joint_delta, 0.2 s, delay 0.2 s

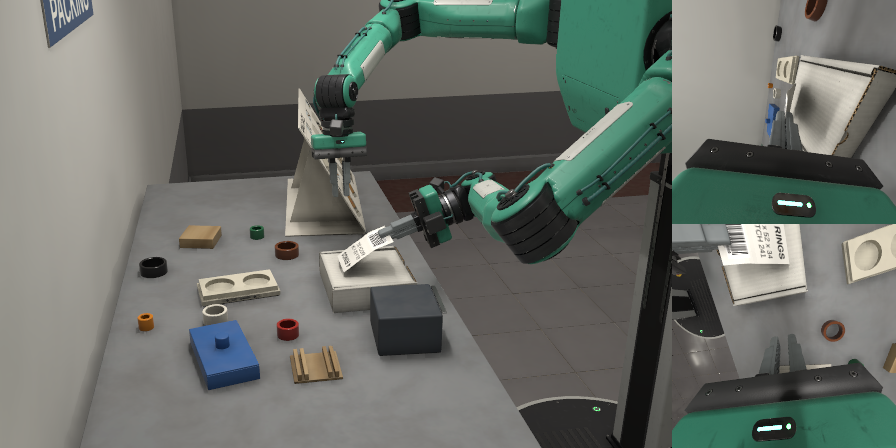R joints 90 38 -108 95 94 -64 -35, 606 -162 958, -1 17 -99, 100 0 -1, 13. L joints 58 17 -106 109 -17 -96 15, 542 -6 916, 94 0 -34, -34 -1 -94, 0. Torso joints 726. Base. Camera 841 1317 1494, -14 -92 -38, -99 16 -2

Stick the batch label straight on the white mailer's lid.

R460368495427473529565500 L474494481468473512523499 B500500500
